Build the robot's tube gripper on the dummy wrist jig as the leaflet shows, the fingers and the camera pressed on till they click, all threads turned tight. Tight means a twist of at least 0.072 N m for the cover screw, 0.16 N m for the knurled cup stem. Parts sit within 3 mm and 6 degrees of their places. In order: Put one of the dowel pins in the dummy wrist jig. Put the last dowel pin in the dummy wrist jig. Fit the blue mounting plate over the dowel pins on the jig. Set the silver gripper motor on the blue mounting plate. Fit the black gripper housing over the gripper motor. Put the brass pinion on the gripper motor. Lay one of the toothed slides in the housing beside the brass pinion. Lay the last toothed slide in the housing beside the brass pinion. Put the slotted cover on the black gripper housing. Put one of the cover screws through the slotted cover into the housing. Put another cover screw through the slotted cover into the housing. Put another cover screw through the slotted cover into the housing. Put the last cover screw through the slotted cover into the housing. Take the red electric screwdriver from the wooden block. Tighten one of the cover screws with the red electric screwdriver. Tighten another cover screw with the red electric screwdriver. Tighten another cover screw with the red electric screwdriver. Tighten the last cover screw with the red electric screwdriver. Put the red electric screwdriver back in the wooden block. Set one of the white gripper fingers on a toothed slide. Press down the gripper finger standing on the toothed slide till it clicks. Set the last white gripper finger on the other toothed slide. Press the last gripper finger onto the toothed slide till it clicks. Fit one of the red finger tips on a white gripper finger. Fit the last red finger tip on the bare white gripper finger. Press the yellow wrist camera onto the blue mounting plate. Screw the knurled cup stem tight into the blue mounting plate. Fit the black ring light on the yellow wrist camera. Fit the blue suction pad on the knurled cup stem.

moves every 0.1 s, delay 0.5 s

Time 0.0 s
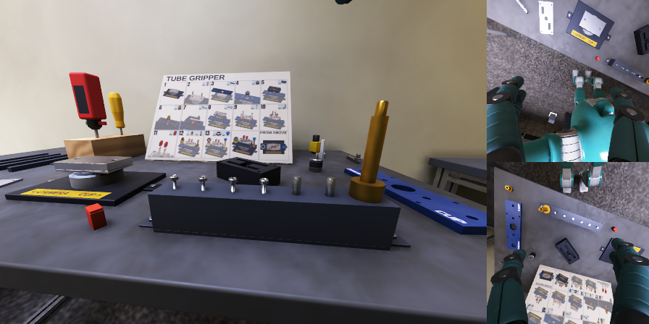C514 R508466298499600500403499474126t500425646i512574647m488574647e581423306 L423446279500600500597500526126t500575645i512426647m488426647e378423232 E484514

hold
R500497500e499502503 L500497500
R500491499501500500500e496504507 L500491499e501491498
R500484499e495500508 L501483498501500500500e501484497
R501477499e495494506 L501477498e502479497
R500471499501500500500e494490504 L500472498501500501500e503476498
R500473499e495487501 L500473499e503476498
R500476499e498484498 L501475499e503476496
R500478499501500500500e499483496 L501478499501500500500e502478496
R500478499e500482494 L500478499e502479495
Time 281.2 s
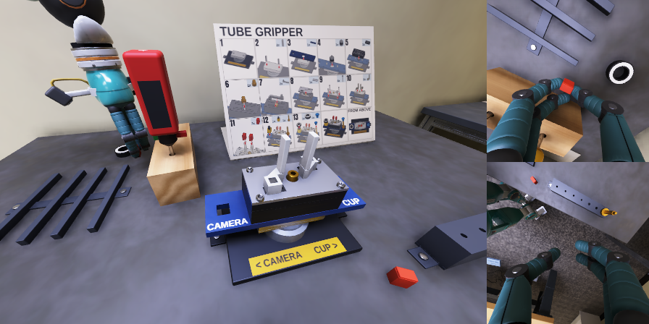C536 R592491264500600500572500570022t500480645i512519646m488520647e630446201 L436547325505600494431508572004t500513646i512485648m488497644e388448285 E513537

hold
hold
hold
L500490500
L501479500
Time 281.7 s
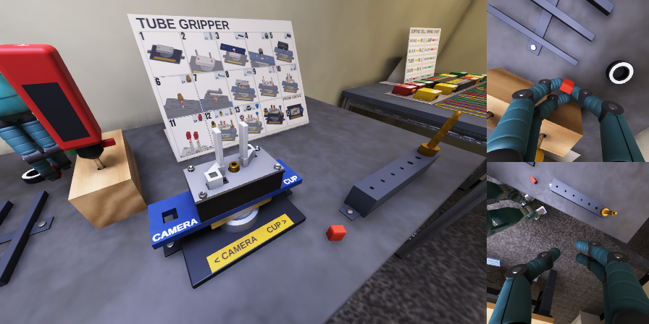C537 R582490284500600500554500584022t500480645i512519646m488520647e633446232 L416547308507600495416508554004t500513646i512485648m488497644e378448258 E500538

L502467500
L503459499
L506450498500501499500e499478487
L509443499e500479488
L514441498499501500500e502481491
L519444496e506481496
L527446496499501500500
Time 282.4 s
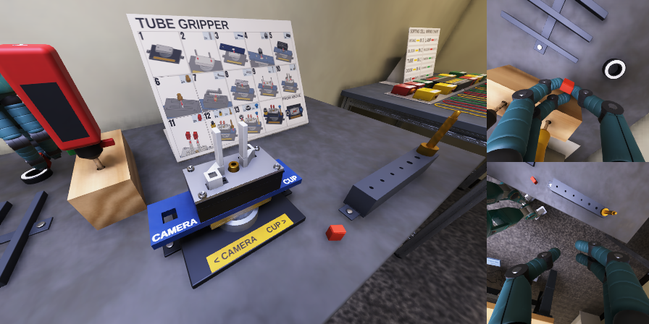C537 R582490284500600500554500584022t500480645i512519646m488520647e633446232 L416538308507600496416508554004t500513646i512485648m488497644e377444255 E500538

L535452495499502500500
L544461494499502499500
L551470492499502499500
L555482491499502500500t500493497
L559493491499503500500e532484523
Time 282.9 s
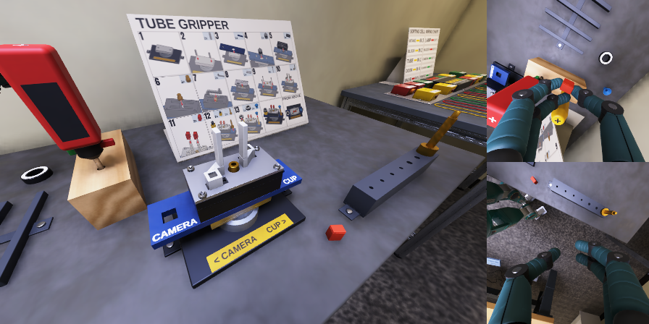C537 R582490284500600500554500584022t500480645i512519646m488520647e633446232 L423508307507600495417508555004t500513646i512485648m488497644e377433249 E500538

L560504491498503499500
L559511492499502499500
L556518492499502499500
L554524492499502499500
L552528492499502499500
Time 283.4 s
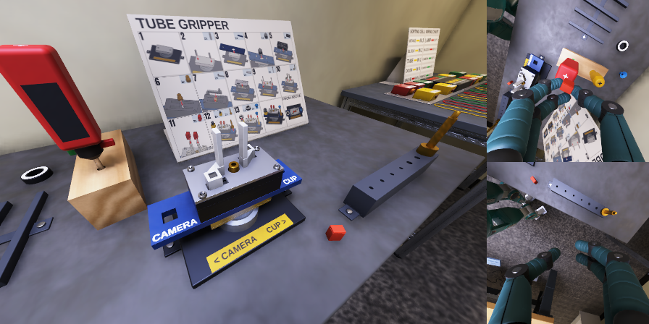C537 R582490284500600500554500584022t500480645i512519646m488520647e633446232 L448489303507600494419509558004t500513646i512485648m488497644e388424257 E500538

L548530493500502499500
L539528494500502498500
L529527495
L517522498e518507508
L508518500
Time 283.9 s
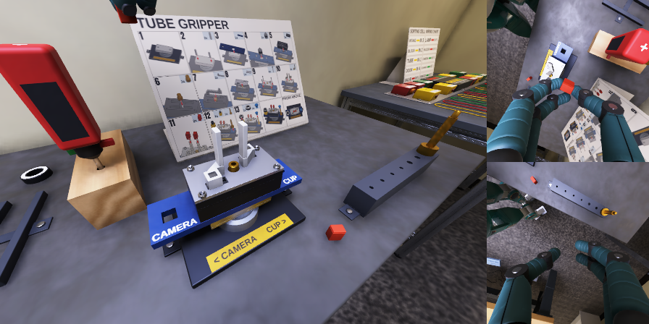C537 R582490284500600500554500584022t500480645i512519646m488520647e633446232 L480496297508599491422512562004t500513646i512486648m488497644e410421271 E500538

L503509500i500514494
hold
L499500500
hold
hold
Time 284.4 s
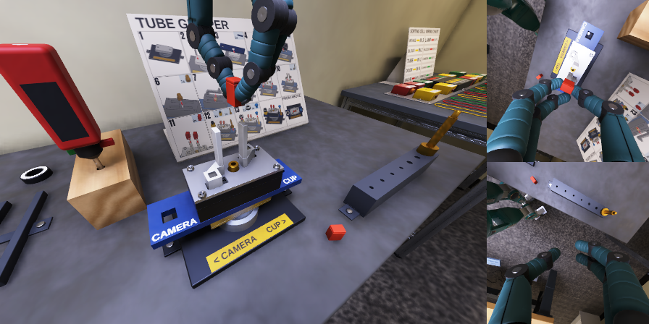C537 R582490284500600500554500584022t500480645i512519646m488520647e633446232 L500511294509599490424513564004t500513646i512486648m488497644e427427280 E500538

L501502501500501501500
L502504501500501502500
hold
hold
hold
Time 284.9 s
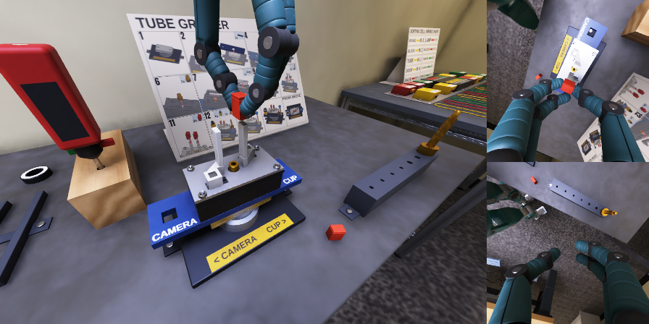C537 R582490284500600500554500584022t500480645i512519646m488520647e633446232 L500513294509599490424513564005t500513646i512486647m488497644e428428281 E500538

L500500500
L501501500
L501502500500500501500
L500502501
L500503501
L500504500
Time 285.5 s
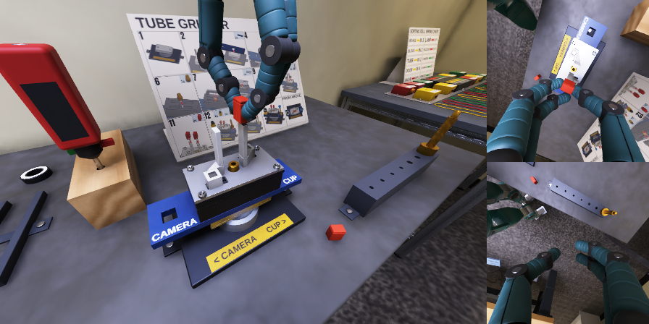C537 R582490284500600500554500584022t500480645i512519646m488520647e633446232 L501514294508599490425512565005t500513646i512486647m488497644e429428281 E500538

L500506500
L500508500
L500509500
L500508500
L500506500
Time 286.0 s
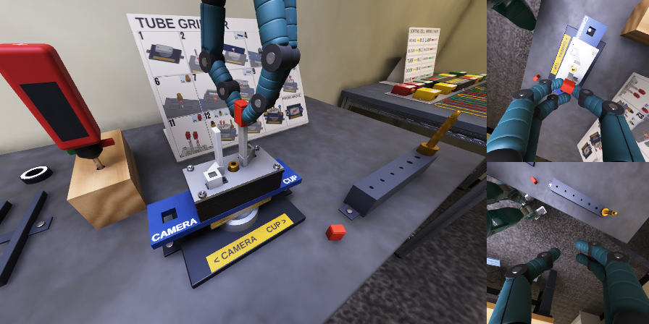C537 R582490284500600500554500584022t500480645i512519646m488520647e633446232 L501516294507599490424511565005t500513646i512486647m488497644e430429282 E500538

hold
L500501500
hold
hold
R495498500500494500500t500497500i500504500m500503500 Lt500494498i500510496
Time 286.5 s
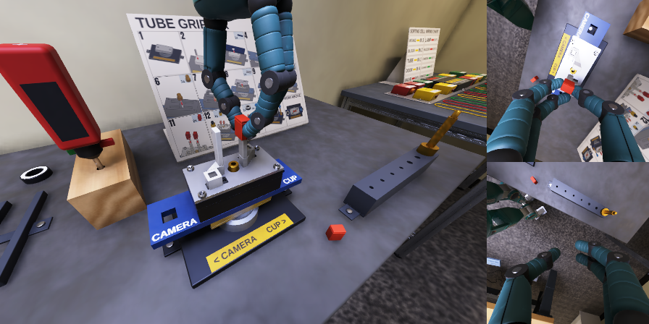C537 R582490284500600500554500584022t500480645i512519646m488520647e633446232 L501520294507599490424512564005t500513646i512486647m488497644e431431283 E500538

R488497500501486500500 L500499500t500498499i500503499
R480501499501477499500t500497500i500503500 Lt500501500i500499500m500499500
R474508499501470499500 Lt500502500i500498500m500498500
R465517499501463500500 Lt500503500i500497500m500496500
R459524499502458500500 Lt500504500i500496500m500495501
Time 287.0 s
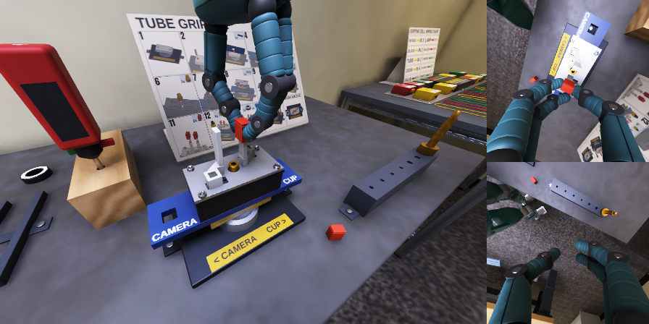C537 R582490284500600500553500585023t500480645i512519646m488520647e633446232 L501520294507599490424511564005t500513646i512486647m488497644e431431283 E500538

R455530499502456501500 Lt500509500i500492499m500485502
R454534499502456501500 Lt500506499i500495499m500486502
R455539498502456502500e478528534 Lm500488501
R457543499502457502500e477530529 Lt500501500m500493501
R462546499501460502500
